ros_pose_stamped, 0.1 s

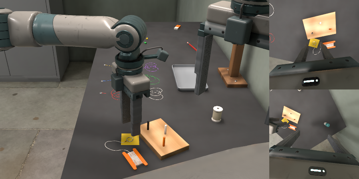R 683 -235 250, 0 0 -100, 0 -100 0, 128. L 687 34 51, 1 0 -100, -34 -94 0, 52. Camera 240 -421 531, 62 61 -50, 70 -71 0
right_pose: {position: {x: 0.6833, y: -0.2353, z: 0.2495}, orientation: {x: -1.000, y: 0.000, z: 0.001, w: 0.000}}
right_gripper: {position: 0.1280}
left_pose: {position: {x: 0.6868, y: 0.0341, z: 0.0514}, orientation: {x: 0.985, y: -0.174, z: 0.003, w: 0.001}}
left_gripper: {position: 0.0521}

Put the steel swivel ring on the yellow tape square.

right_pose: {position: {x: 0.6833, y: -0.2354, z: 0.2494}, orientation: {x: -1.000, y: 0.000, z: 0.001, w: 0.000}}
left_pose: {position: {x: 0.6865, y: 0.0340, z: 0.0940}, orientation: {x: 0.985, y: -0.174, z: 0.002, w: 0.001}}
left_gripper: {position: 0.0601}
